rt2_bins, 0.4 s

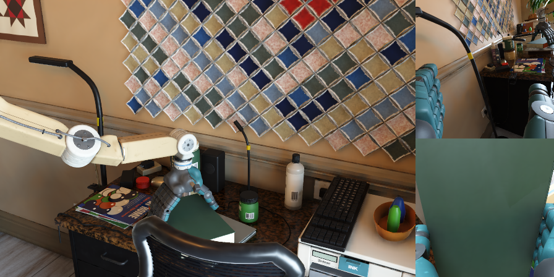R 513 -649 876, 0 0 -100, -81 58 0, 156, tips 0 -111 171, 43 106 176, 14 106 176, -14 106 176, -43 106 176. L 586 354 995, 51 -85 -7, -85 -49 -21, 156, tips 0 97 180, 43 -93 183, 14 -93 183, -14 -93 183, -43 -93 183. Camera -656 -1390 1716, 81 45 -38, 48 -88 -1

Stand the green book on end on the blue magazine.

0 127 128 128 141 118 72 0 128 128 128 128 128 128 128 128 128 128 128 128 128 128 128 128 128 128 128 128 128 0 128 128 128 128 128 128 128 128 128 128 128 128 128 128 128
